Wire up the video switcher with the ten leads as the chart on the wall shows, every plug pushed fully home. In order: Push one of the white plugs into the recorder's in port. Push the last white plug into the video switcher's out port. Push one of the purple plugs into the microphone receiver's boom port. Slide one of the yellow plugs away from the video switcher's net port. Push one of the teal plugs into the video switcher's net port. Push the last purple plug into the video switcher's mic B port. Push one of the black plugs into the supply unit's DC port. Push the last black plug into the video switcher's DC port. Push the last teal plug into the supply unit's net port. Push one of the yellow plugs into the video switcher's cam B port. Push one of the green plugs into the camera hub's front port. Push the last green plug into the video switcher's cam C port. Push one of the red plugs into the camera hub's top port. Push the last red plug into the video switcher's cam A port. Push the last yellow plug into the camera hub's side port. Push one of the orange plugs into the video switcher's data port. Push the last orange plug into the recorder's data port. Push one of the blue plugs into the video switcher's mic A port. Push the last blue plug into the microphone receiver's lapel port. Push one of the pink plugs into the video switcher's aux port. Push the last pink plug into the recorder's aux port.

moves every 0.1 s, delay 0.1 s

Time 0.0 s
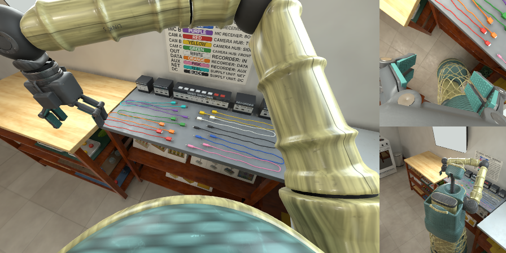C548 R422579324499600500600501503112e539514350 E498548

hold
R500498500
R500492500e500492500
R500485500e500484500
R500479499e500479500
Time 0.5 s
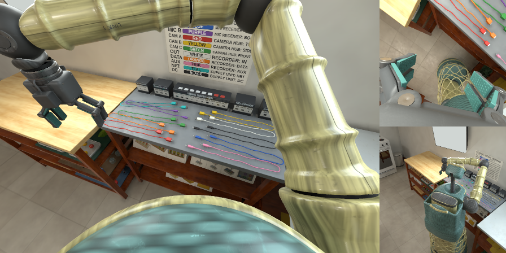C548 R422579324499600500600501503112e539515350 E498548

R500475499e500478499
R500475500e500478499
R500479500e500480500
R500481500e500480500
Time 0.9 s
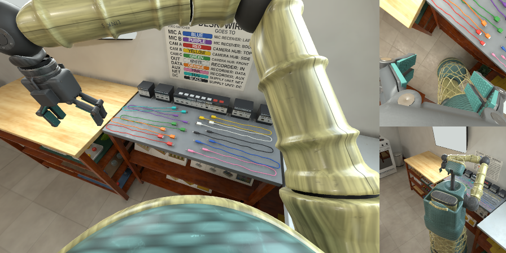C548 R422577324499600500600501503112e539514349 E498548

R500480500e500480500
R500480500e500480500
R500480500e500480500
R500480500e500480500
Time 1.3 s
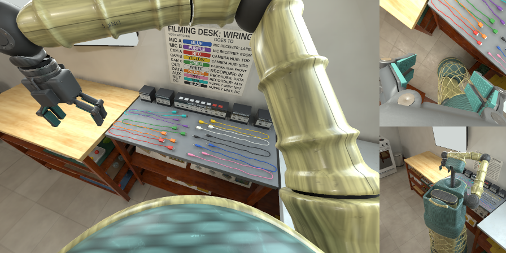C548 R422578324499600500600501503112e539514349 E498548

R500480500e500480500
R500483500e499481501
R500488499e499485501
Re499492501
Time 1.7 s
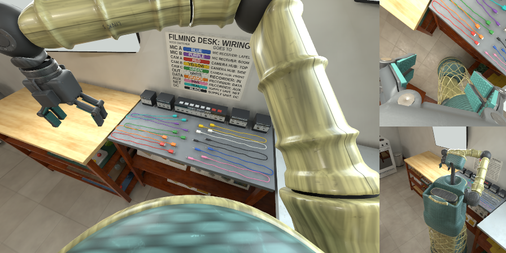C548 R422579324499600500600501503112e539515350 E498548

hold
hold
hold
R500499500
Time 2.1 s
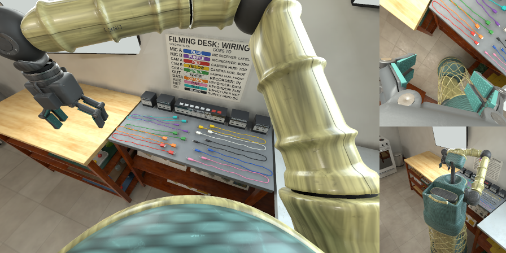C548 R422580324499600500600501503112e539514350 E498548

hold
B500500504
B500500510
B500500517
B500500524
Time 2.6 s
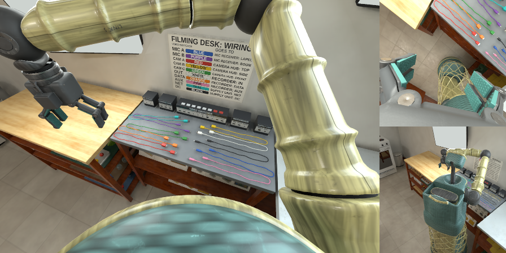C548 R422580324499600500600501503112e540514350 E498548

R499500499 B500500530
B500500537
B500500543
R499500500 B500500549
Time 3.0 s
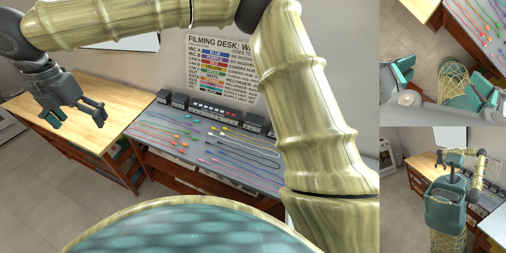C548 R422580324499600500600501503112e541514349 E498548

B500500555
B500500560
R499499499 B500500564
B500500568
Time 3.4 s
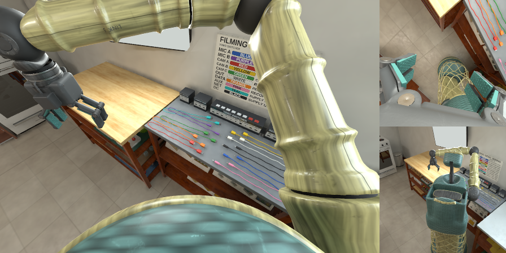C548 R421580324499600500600501503112e542514349 E498548

B500500572
B500500576
B500500578
B500500580
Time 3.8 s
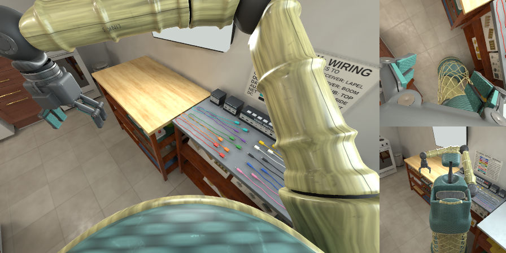C548 R421579324499600500600501503112e543514349 E498548

B500500582
B500500583
B500500583
B500500582
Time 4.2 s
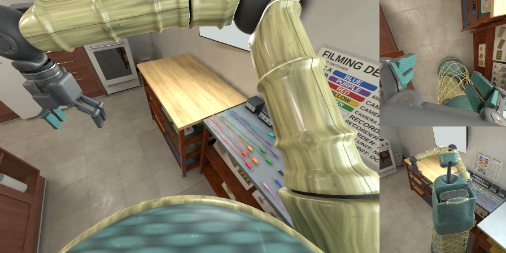C548 R421579324499600500600501503112e543514348 E498548

B500500581
B500500580
B500500578
B500500575
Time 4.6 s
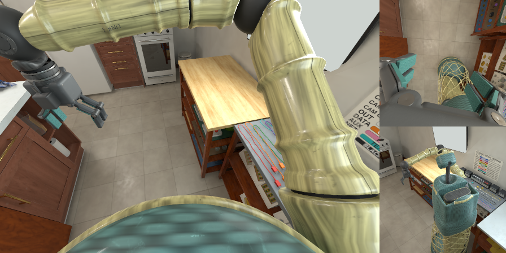C548 R421579324499600500600501503112e543514349 E498548

B500500572
B500500568
B500500564
B500500559
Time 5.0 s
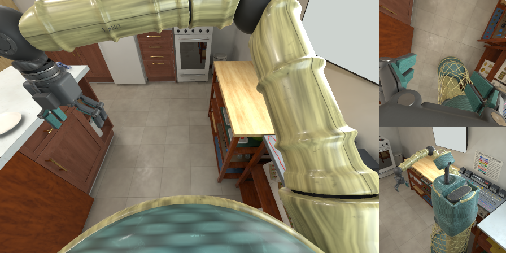C548 R421579324499600500600501503112e542514349 E498548

B500500554
B500500548
B500500542
R501500500 B500500536
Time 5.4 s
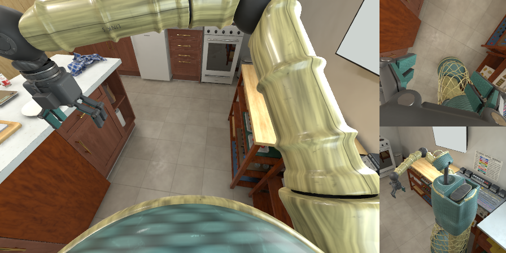C548 R421579324499600500600501503112e541514349 E498548

B500500530
B500500523
B500500516
R501500501 B500500509
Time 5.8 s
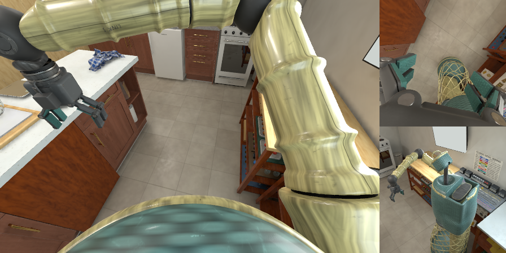C548 R421580324499600500600501503112e540514350 E498548

B502500503
B509500500
B519500499
B529500499
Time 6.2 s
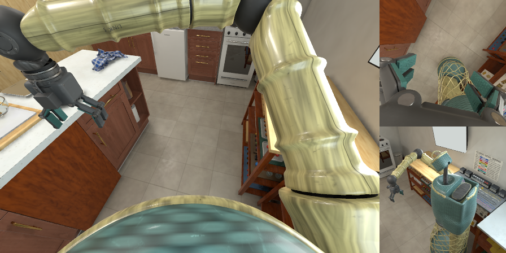C548 R422579324499600501600501503112e539514350 E498548

B539500499
B548500499
B555500499
B559500500
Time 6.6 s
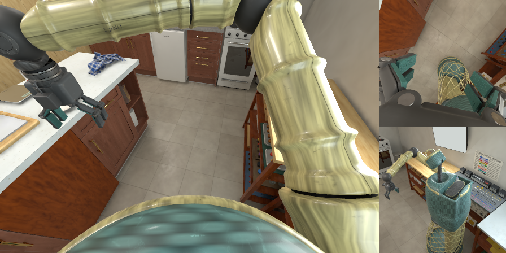C548 R422579324499600500600501503112e539514347 E498548

B561500500
B561500499
B559500499
B554500499
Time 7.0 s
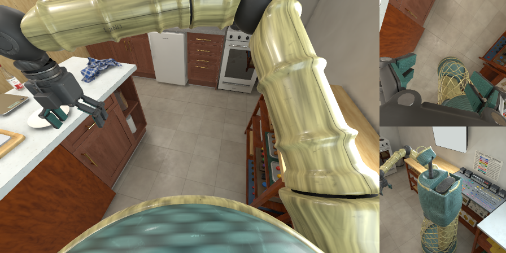C548 R422580324499600500600501503112e539514347 E498548

B548500499
R500499498 B539500500
B529500500
B518500500
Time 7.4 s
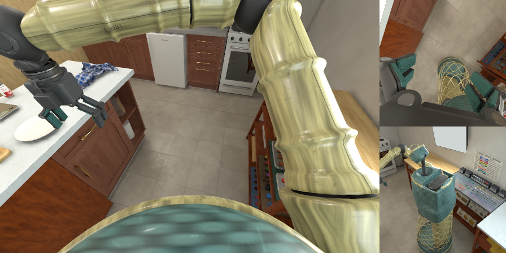C548 R422580324499600500600501503112e539514348 E498548

B507500499
B501500496
B500500490
B499500482
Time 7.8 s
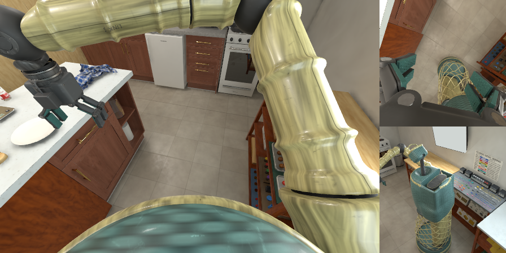C548 R422579324499600500600501503112e539514350 E498548

B499500475
B500500469
R501499500 B500500462
B499500456
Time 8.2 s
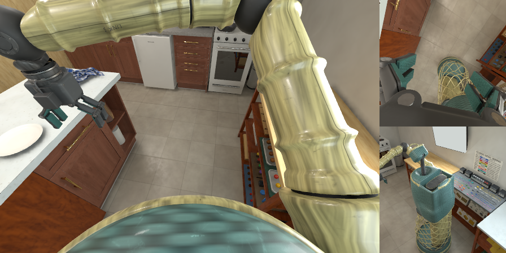C548 R422579324499600500600501503112e537514351 E498548

B499500450
B500500444
B500500439
B500500435
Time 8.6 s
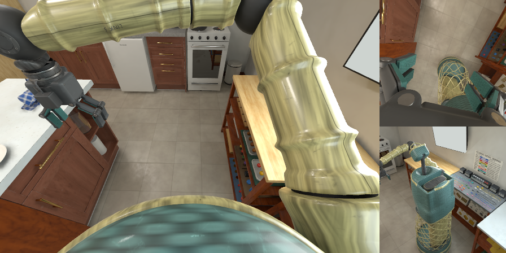C548 R422579324499600500600501503112e536514351 E498548

R501500500 B500500430
B500500427
B500500424
B500500421
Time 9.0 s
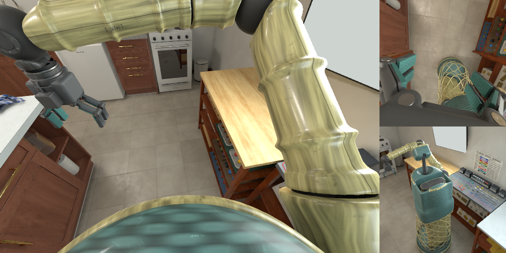C548 R422580325499600500600501503112e536514351 E498548

B500500419
B500500418
B500500417
B500500418
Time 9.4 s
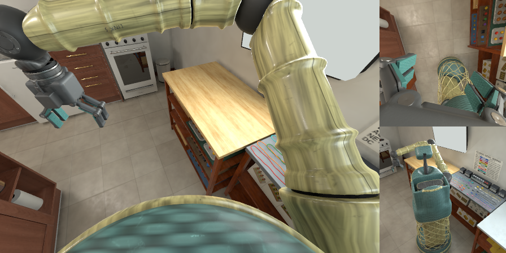C548 R422580325499600500600501503112e536514351 E498548

B500500418
B500500419
B500500420
B500500423
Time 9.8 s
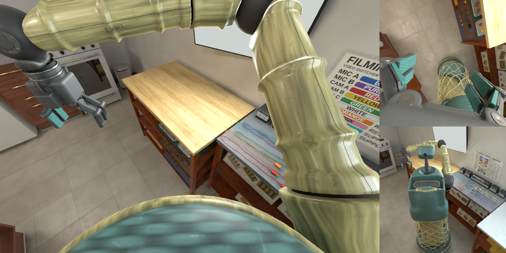C548 R422580325499600500600501503112e536514351 E498548

B500500427
B500500430
B500500433
B500500437
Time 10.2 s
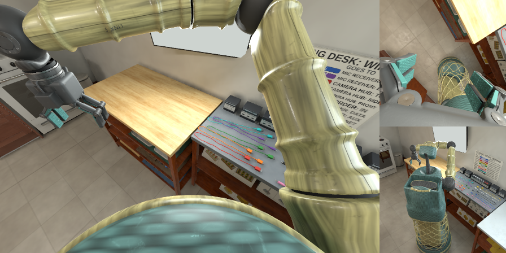C548 R422580325499600500600501503112e536514351 E498548

B500500443
R499500499 B500500449
B500500454
B500500460
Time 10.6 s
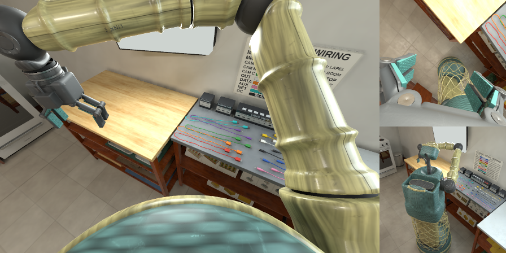C548 R422580324499600500600501503112e537514351 E498548

B500500467
B500500474
R499500499 B500500480
B500500487
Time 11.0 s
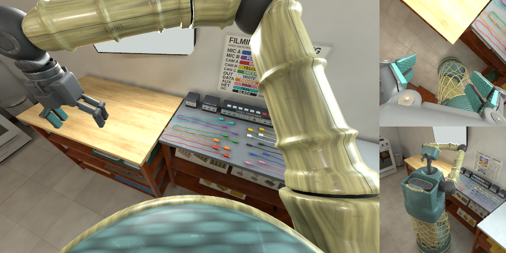C548 R422580324499600500600501503112e539514350 E498548

R499500499
hold
R499500500
hold
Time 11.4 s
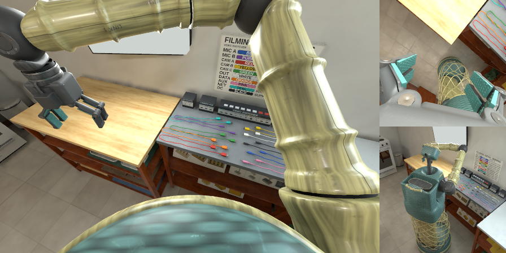C548 R422580324499600500600501503112e539514350 E498548

hold
E499500
E486500
E460501
E433502
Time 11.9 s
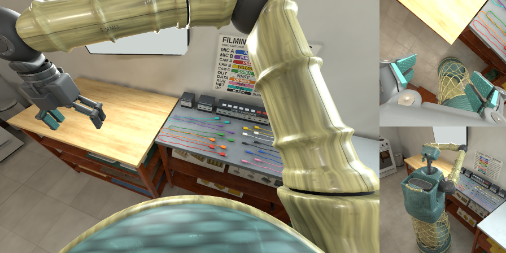C548 R419580322499600500600501507112e536514351 E497548

E420502
E429502
hold
hold
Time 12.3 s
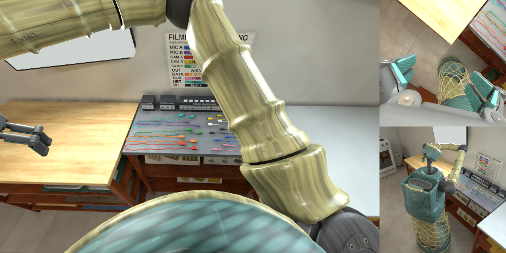C549 R394579292499600500593501537112e497514355 E479549

hold
hold
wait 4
R499501500
R497505501501501501500
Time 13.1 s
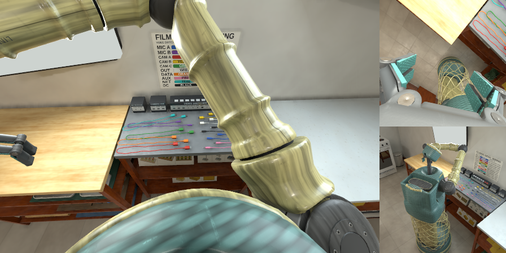C549 R392579287499600500591501541112e491514355 E476549

R495509503502502502500e500495497
R493512505503503504500e501492496
R492515507504504505500e501492496
R491519510504505506500e501491495
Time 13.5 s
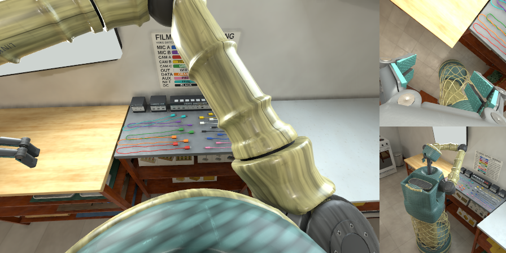C549 R389584289495600504593503537112e491513354 E476549

R489522513504505507500e501489493
R488524515505505508500e501487491
R488526518506505509500e501486490
R489527521506504510500e502485490
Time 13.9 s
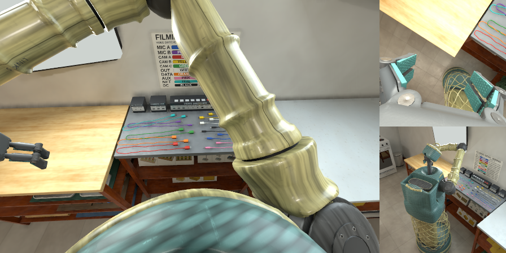C549 R384594295485598511595511531112e491508351 E476549

R491528524505504510500e502483489
R493529527505503510500e502481487
R495528529505502511500e503481486
R498526531505502511500e504480485
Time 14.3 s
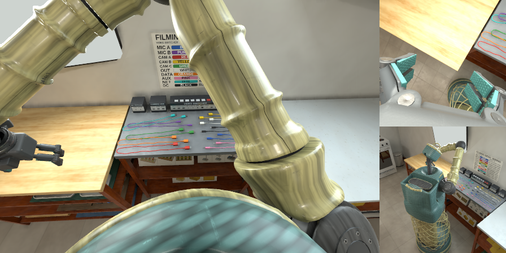C549 R380607306472594520594522527112e491501346 E476549

R503525535504501510500e504479484
R507524538503500510500e506479484
R512521542502499509500e507480485
R518518547501499508500e509480486
